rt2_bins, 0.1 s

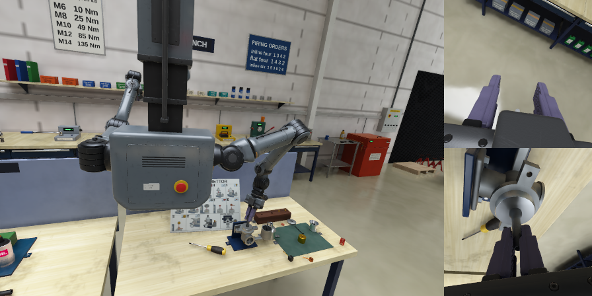R 184 -426 182, -27 33 -91, -78 -63 0, 12. L 778 269 731, 73 19 -66, 36 -92 14, 47. Base. Camera -727 -49 841, 94 -20 -27, -18 -98 9

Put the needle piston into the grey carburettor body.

0 128 128 128 128 128 128 183 128 128 128 128 128 128 128 128 128 128
